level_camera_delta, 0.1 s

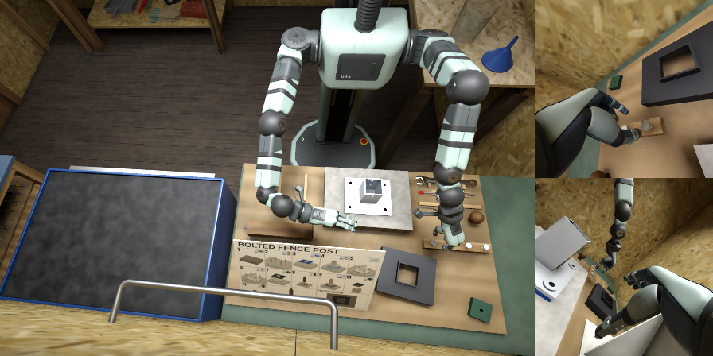R 146 975 244, 59 79 -16, 77 -61 -20, 81, tips 13 -10 103, 18 89 104, 3 90 105, -11 90 102. L 467 1035 193, 0 100 0, -41 -1 91, 19, tips 12 -17 104, 12 -61 106, 5 -37 62, -8 -34 56. Base. Camera 1136, -8 92 39, 100 9 0

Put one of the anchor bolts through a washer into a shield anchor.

R500500500500500500500t500500500r500500500 L501508501500498500499t500500500i500500500m500500499r500499500 B500500500
